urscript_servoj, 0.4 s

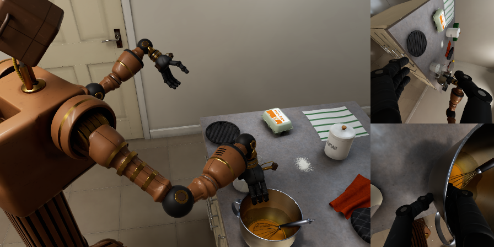R joints 4 63 89 40 -99 131, 426 -683 126, -12 -39 -91, -68 -64 36, 0, tips 0 -4 143, 23 12 146, 0 10 146, -23 14 146. L joints 53 -11 61 45 -91 119, 724 -63 290, 14 -82 -56, 9 -55 83, 95, tips 0 57 145, 23 -56 147, 0 -56 147, -23 -56 147. Torso joints 894. Camera -360 -1019 1193, 58 51 -64, 62 -78 -5
servoj([0.0629, 1.1021, 1.5451, 0.6927, -1.7255, 2.2804]) # right
rq_move(255) # right
set_thumb([0.000, -0.004, 0.143]) # right
set_index([0.023, 0.012, 0.146]) # right
set_middle([0.000, 0.010, 0.146]) # right
set_ring([-0.023, 0.014, 0.146]) # right
servoj([0.9206, -0.2002, 1.0690, 0.7895, -1.5947, 2.0716]) # left
rq_move(62) # left
set_thumb([0.000, 0.057, 0.145]) # left
set_index([0.023, -0.056, 0.147]) # left
set_middle([0.000, -0.056, 0.147]) # left
set_ring([-0.023, -0.056, 0.147]) # left
set_torso([0.894])

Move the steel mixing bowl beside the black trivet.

servoj([0.0781, 1.0903, 1.5503, 0.6679, -1.7530, 2.2728]) # right
set_thumb([0.000, 0.017, 0.129]) # right
set_index([0.023, -0.002, 0.140]) # right
set_middle([0.000, -0.004, 0.139]) # right
set_ring([-0.023, 0.001, 0.140]) # right
servoj([0.9197, -0.1986, 1.0707, 0.7913, -1.5956, 2.0717]) # left
rq_move(63) # left
set_thumb([0.000, 0.058, 0.145]) # left
